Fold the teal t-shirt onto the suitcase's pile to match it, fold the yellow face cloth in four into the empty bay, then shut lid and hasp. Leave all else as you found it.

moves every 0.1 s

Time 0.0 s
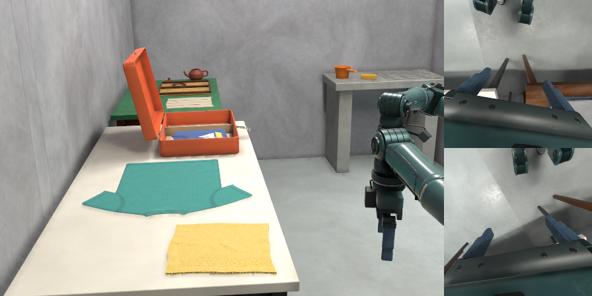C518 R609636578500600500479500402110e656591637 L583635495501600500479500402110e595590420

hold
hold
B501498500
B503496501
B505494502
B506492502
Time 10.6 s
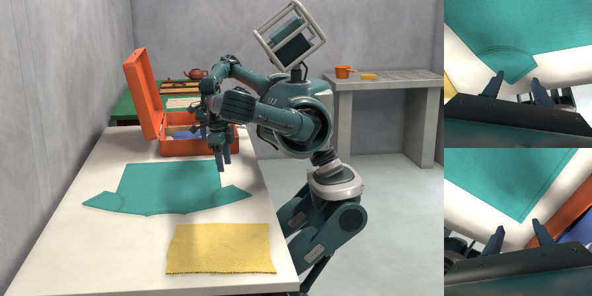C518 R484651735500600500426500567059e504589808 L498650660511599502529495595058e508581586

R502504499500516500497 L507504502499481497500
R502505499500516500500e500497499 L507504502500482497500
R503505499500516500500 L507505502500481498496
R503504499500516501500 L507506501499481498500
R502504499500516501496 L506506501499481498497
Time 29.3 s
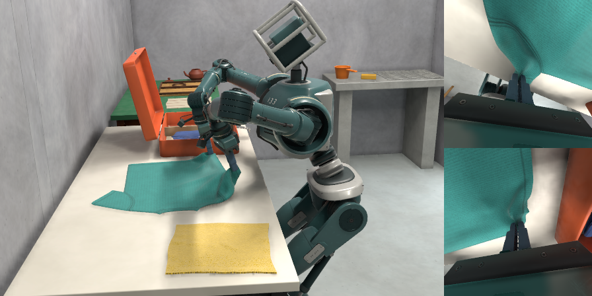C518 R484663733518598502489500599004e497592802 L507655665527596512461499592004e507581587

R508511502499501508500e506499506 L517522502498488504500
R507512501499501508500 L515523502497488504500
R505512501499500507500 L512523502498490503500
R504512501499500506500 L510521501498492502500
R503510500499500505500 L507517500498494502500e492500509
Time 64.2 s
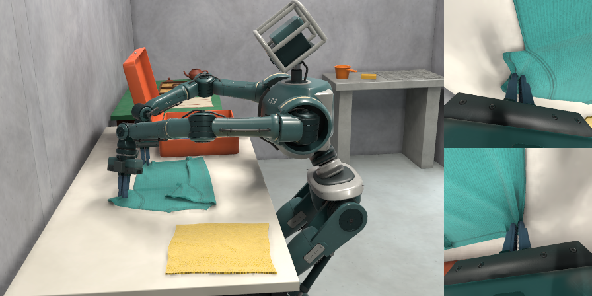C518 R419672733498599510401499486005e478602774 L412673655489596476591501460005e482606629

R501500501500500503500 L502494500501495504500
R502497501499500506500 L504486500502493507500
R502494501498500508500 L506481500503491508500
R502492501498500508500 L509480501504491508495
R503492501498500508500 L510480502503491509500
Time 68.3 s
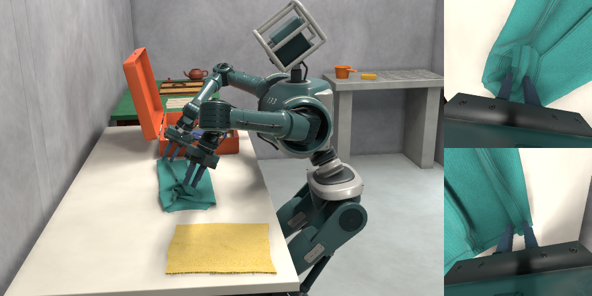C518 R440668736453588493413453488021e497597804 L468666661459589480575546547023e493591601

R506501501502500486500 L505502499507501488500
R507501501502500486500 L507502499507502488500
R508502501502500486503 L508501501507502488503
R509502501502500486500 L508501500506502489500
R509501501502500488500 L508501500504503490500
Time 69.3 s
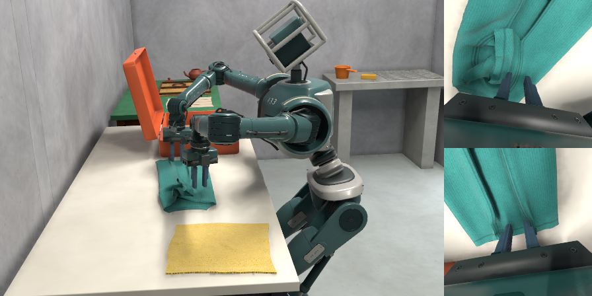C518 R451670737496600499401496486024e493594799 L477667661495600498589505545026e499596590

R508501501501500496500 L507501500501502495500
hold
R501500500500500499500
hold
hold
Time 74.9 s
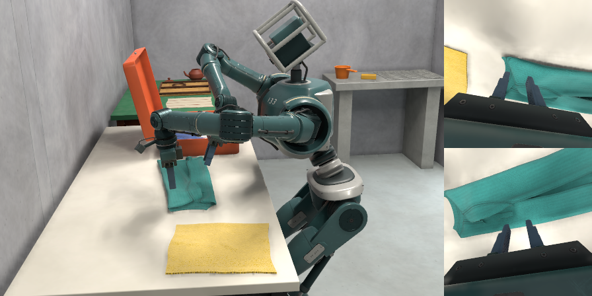C518 R482653680466594496487500599033e486570750 L456655635508600501486500599035e507593582

R500500503 L502500502500504500500
R500500506 L505500505500509500500
R500499508 L508500507500514500500
R500499510 L510501508500517501500
R501499510 L510501508501518501500
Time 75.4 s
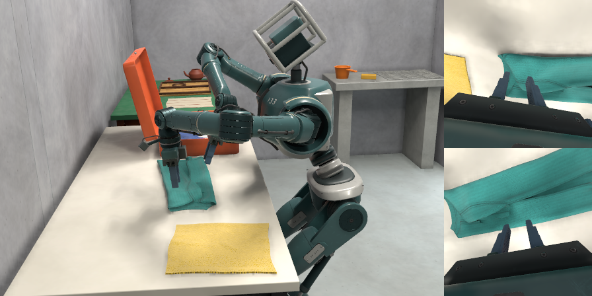C518 R482653684466594496487500599033e486570753 L460655638507600500506500600035e507593582

R500499510 L509501508501518501503
R500499510 L509501508501518501500
R500499510 L509501508500518501500
R500499510 L508502508500518501500
R500499509 L508502508501518501500e500498501
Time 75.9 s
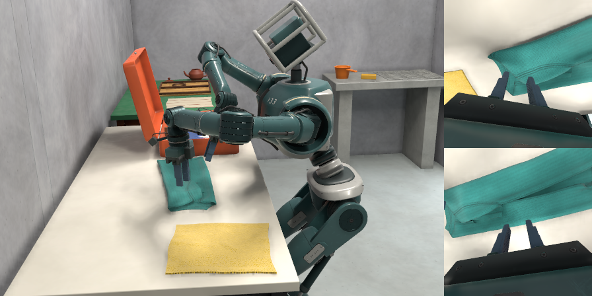C518 R483652689466594496487500599033e487569759 L465656642505600499540499592038e507593582

R500499509 L508502507501518501500
R501499509 L508501507501518501500
R501500508e503496507 L507502507500518501500
R500500507 L506503507500518501503
R500499508 L506503507501518501500
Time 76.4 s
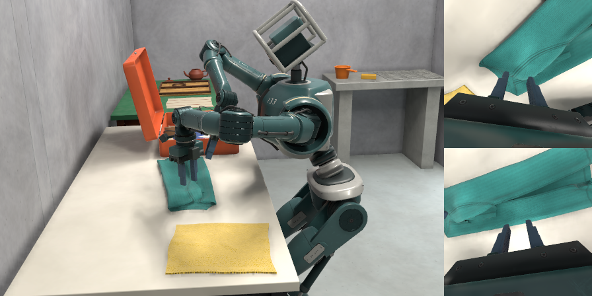C518 R483652694466594496487500599033e488568763 L469657646502600499569499572041e507593582

R501499508 L506503506501518501500
R501500507 L506503506500518501500
R500500507 L506503506500518501500
R500500507 L506504506501518500500
R501500507 L506506506501518500500
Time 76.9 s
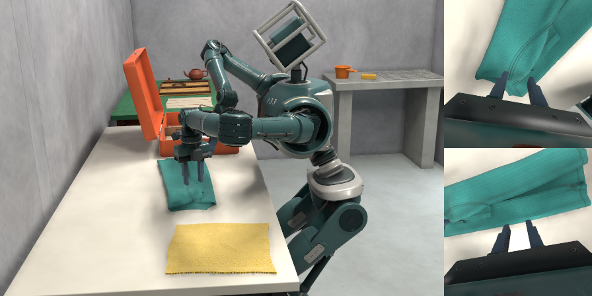C518 R483652698467594496487500599033e489568768 L472659649500600499590500544041e506595582

R501500506 L505509506500518500500
R500500506 L504511505500517500500e497502502
R500500505 L503513503500513500500
R500500503 L502515501500508500500
L501515500500504500500
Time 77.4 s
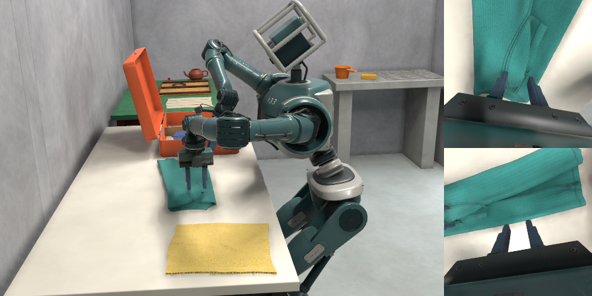C518 R483652701466594496487500599033e490568771 L475665651500600500598500518041e505597583

R500500501 L500512500
L500507500
L500502500
hold
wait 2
L499501500500500500493
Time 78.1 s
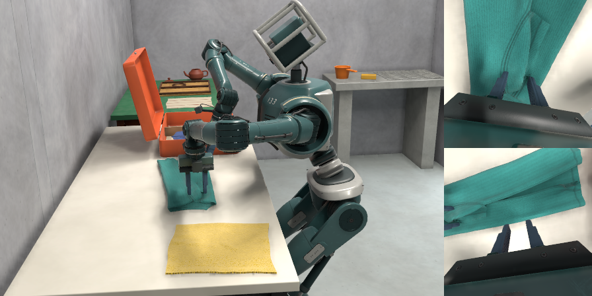C518 R483652701466594496487500599033e490568771 L475669651500600500599500517041e504599583

L497502500500500500490
L497501500500500500490
L497500499500500500490
L497500499
L497500499500500500490
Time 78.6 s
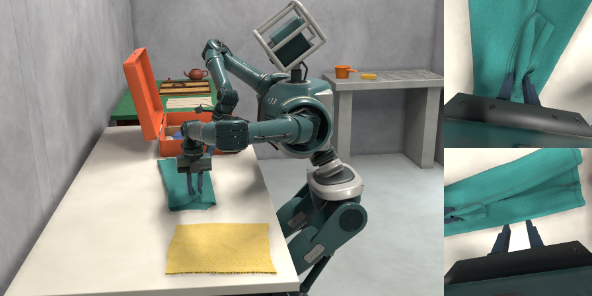C518 R483652701466594496487500599033e490568771 L473669651500600500599500517017e504599583

L497500500500500500490
L498500500500500500495
L498501500
L497501499
L497500499
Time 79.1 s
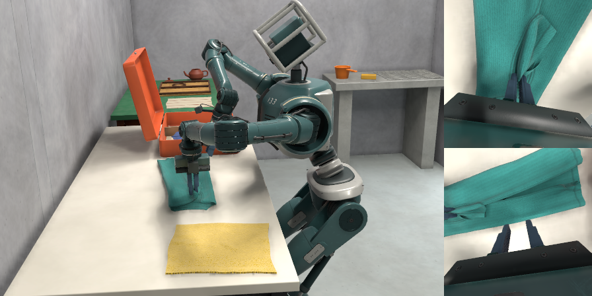C518 R483652701466594496487500599033e490568771 L471669651500600500599500517007e504599584

L497500499
hold
hold
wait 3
L499495500
L496490500
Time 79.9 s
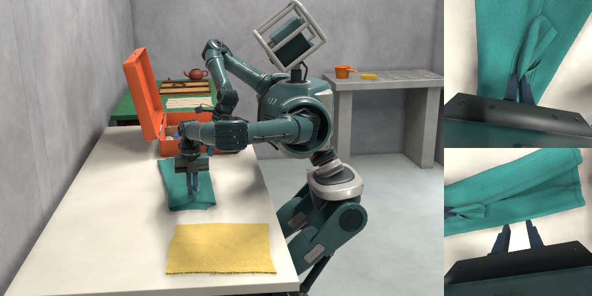C518 R483652701466594496487500599033e490568771 L471668651500600500599500517007e504599584

L493486499
L490484499
L487485499
L484487498
L482489497
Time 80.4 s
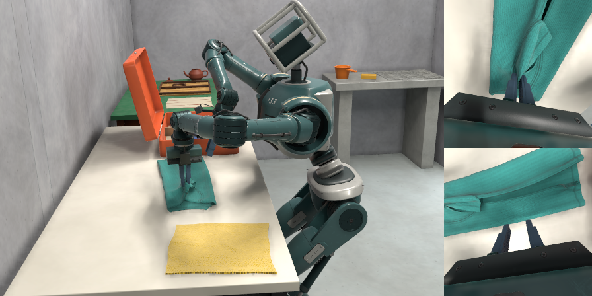C518 R483652701466594496487500599033e490568771 L464661650500600500599500517007e503596585

L481491497
L480495497
L480499497e494496508
L482500498e494497508
L483499498
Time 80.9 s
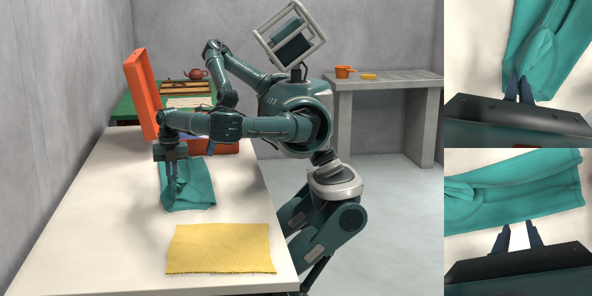C518 R483652701466594496487500599033e490568771 L454658649500600500599500517007e500595589

L486500498
L490500498
L495500499
hold
hold
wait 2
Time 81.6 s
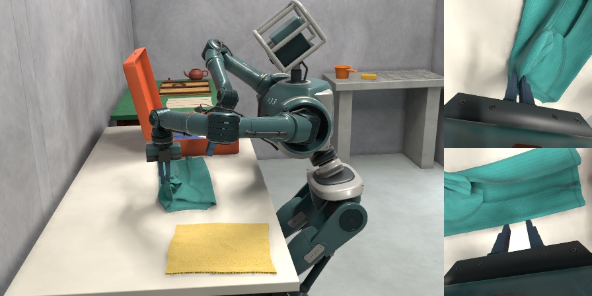C518 R483652701466594496487500599033e490568771 L449658648500600500599500517007e498596591

hold
hold
L495498497
L490497494
L491498494500500502500
L494500496499500506500
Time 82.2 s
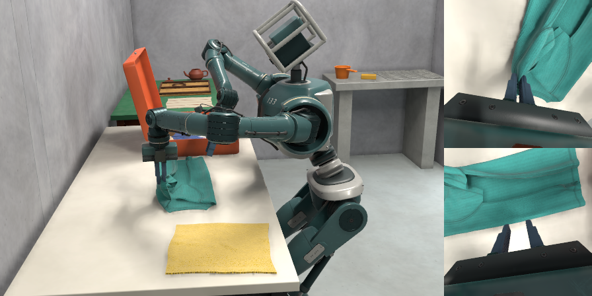C518 R483652701467594496487500599033e490568771 L446657646497600500598503517007e498596591

L500502498498500510500
L506505500497500514500
L510507500497500516500
L511507501497500515500
L510507502497500515500
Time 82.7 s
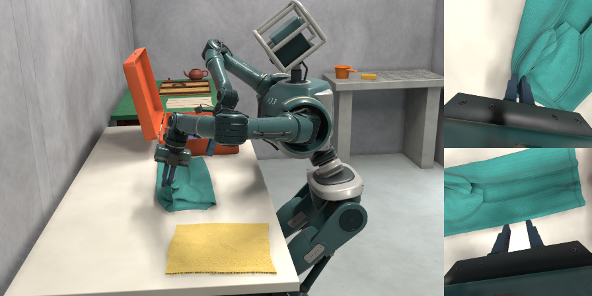C518 R483652701467594496487500599033e490568771 L450660646471596495594530516007e504595585

L509508502497500515500
L508508502498500514500
L507508502498500512500
L506506502498500509500
L505505502498500507500e499500500
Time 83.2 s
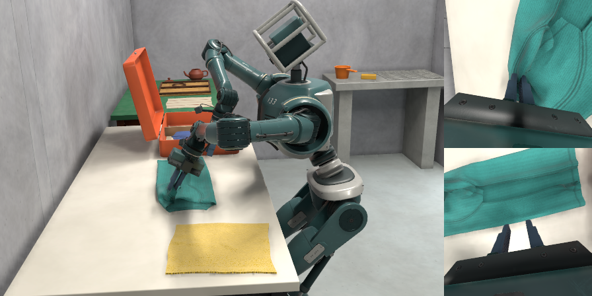C518 R483652701467594496487500599033e490568771 L454664647450586491585551515007e505598582

L502503501499500504500
hold
L500500500
hold
R500500499 L501499500500500500512
R500500496 L505498500500500499500
